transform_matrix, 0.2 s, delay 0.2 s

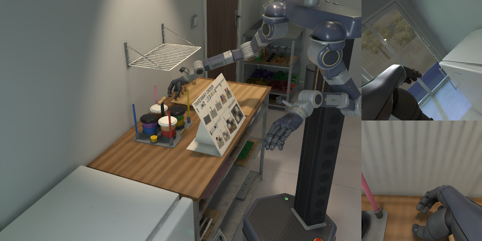R 543 -551 103, 42 23 -88, 50 -87 1, 27, tips 15 26 125, 23 68 125, 7 68 126, -10 40 66, -22 39 60. L 360 388 287, 43 25 -87, -75 -43 -50, 96, tips 15 12 123, 21 -106 124, 4 -106 125, -13 -107 122, -28 -104 102. Base. Camera 906 1380 1009, -18 -86 -48, -97 23 -5
right matrix: 0.756 0.500 0.422 0.543 0.443 -0.866 0.232 -0.551 0.481 0.012 -0.876 0.103; gripper: 0.027; thumb: 0.015 0.026 0.125; index: 0.023 0.068 0.125; middle: 0.007 0.068 0.126; ring: -0.010 0.040 0.066; little: -0.022 0.039 0.060
left matrix: 0.497 -0.752 0.433 0.360 -0.868 -0.429 0.251 0.388 -0.003 -0.500 -0.866 0.287; gripper: 0.096; thumb: 0.015 0.012 0.123; index: 0.021 -0.106 0.124; middle: 0.004 -0.106 0.125; ring: -0.013 -0.107 0.122; little: -0.028 -0.104 0.102
base: 0.000 0.000 0.000

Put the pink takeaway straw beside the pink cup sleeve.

done
